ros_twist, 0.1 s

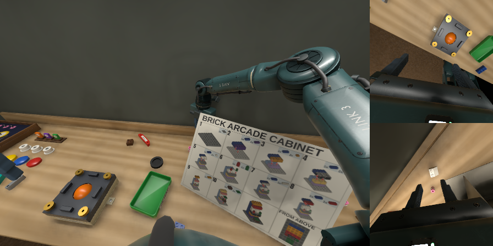R 587 -158 966, 0 0 -100, -76 -66 0, 45. L 321 399 1102, 1 -1 -100, 0 -100 1, 110. Base. Camera 116 -12 1355, 80 -11 -59, -14 -99 0

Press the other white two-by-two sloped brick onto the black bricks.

right_twist: {linear: {x: 0.000, y: -0.001, z: -0.109}, angular: {x: 0.00, y: 0.00, z: 0.00}}
right_gripper: {position: 0.045}
left_twist: {linear: {x: 0.000, y: 0.000, z: 0.000}, angular: {x: 0.00, y: 0.00, z: 0.00}}
left_gripper: {position: 0.110}
cmd_vel: {linear: {x: 0.000, y: 0.000}, angular: {z: 0.00}}
